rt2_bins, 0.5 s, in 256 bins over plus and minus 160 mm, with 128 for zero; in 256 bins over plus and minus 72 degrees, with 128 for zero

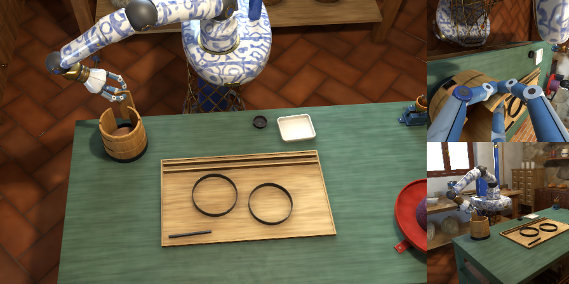R 266 -361 184, -4 71 -70, 55 60 58, 2, tips 0 -7 145, 7 2 143, -12 8 146. Base. Camera 1311 -118 1442, -54 4 -84, 8 100 0

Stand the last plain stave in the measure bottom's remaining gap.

0 137 115 124 128 128 131 250 128 128 128 128 128 128 128 128 128 128 128 128
